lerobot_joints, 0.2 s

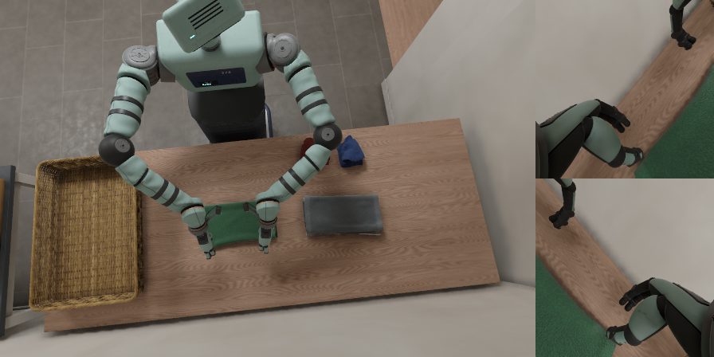R joints 110 37 -121 79 66 -39 103, 669 -98 79, 13 1 -99, 99 8 14, 37, tips 12 15 105, 18 64 105, 3 64 105. L joints 86 42 -82 79 62 -60 83, 670 99 77, 13 -2 -99, -98 12 -13, 37, tips 12 -15 104, 18 -64 106, 3 -64 105. Torso joints 213. Base. Camera 659 128 1186, -20 1 -98, 10 99 -1
{"right_j1.pos": 110.0, "right_j2.pos": 36.9, "right_j3.pos": -121.1, "right_j4.pos": 78.8, "right_j5.pos": 66.2, "right_j6.pos": -39.2, "right_j7.pos": 103.1, "right_grip.pos": 46, "right_thumb_x.pos": 12.1, "right_thumb_y.pos": 14.7, "right_thumb_z.pos": 104.5, "right_index_x.pos": 17.9, "right_index_y.pos": 64.1, "right_index_z.pos": 105.2, "right_middle_x.pos": 3.2, "right_middle_y.pos": 64.2, "right_middle_z.pos": 105.2, "left_j1.pos": 86.3, "left_j2.pos": 42.2, "left_j3.pos": -81.9, "left_j4.pos": 78.8, "left_j5.pos": 62.1, "left_j6.pos": -59.6, "left_j7.pos": 83.2, "left_grip.pos": 46, "left_thumb_x.pos": 12.3, "left_thumb_y.pos": -14.9, "left_thumb_z.pos": 104.4, "left_index_x.pos": 17.9, "left_index_y.pos": -64.4, "left_index_z.pos": 105.5, "left_middle_x.pos": 3.0, "left_middle_y.pos": -64.2, "left_middle_z.pos": 105.3, "t1.pos": 212.8, "forward.pos": 0.0, "left.pos": 0.0, "turn_left.pos": 0.0}

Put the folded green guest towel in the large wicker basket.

{"right_j1.pos": 110.1, "right_j2.pos": 37.7, "right_j3.pos": -120.6, "right_j4.pos": 80.9, "right_j5.pos": 63.5, "right_j6.pos": -40.8, "right_j7.pos": 106.0, "right_grip.pos": 51, "right_thumb_x.pos": 13.2, "right_thumb_y.pos": 11.9, "right_thumb_z.pos": 104.5, "right_index_x.pos": 17.9, "right_index_y.pos": 66.7, "right_index_z.pos": 105.2, "right_middle_x.pos": 3.3, "right_middle_y.pos": 66.8, "right_middle_z.pos": 105.2, "left_j1.pos": 86.1, "left_j2.pos": 43.2, "left_j3.pos": -81.6, "left_j4.pos": 81.4, "left_j5.pos": 60.4, "left_j6.pos": -60.5, "left_j7.pos": 85.4, "left_grip.pos": 52, "left_thumb_x.pos": 12.3, "left_thumb_y.pos": -12.9, "left_thumb_z.pos": 104.4, "left_index_x.pos": 17.9, "left_index_y.pos": -65.4, "left_index_z.pos": 105.5, "left_middle_x.pos": 3.0, "left_middle_y.pos": -66.2, "left_middle_z.pos": 105.3, "t1.pos": 212.7, "forward.pos": 0.0, "left.pos": -0.2, "turn_left.pos": 0.0}
